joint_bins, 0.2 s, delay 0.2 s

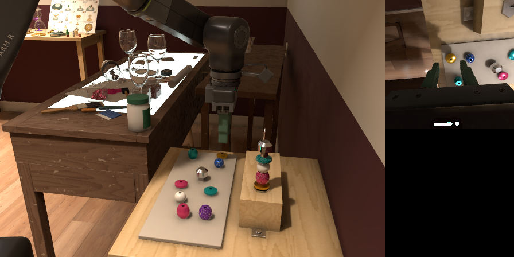R joints -45 50 65 0 65 58, 533 379 870, 0 0 -100, -23 -97 0, 41. Torso joints 398. Camera 434 -389 1204, 3 92 -38, 100 -3 0

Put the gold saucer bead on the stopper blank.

128 132 132 128 119 128 94 128
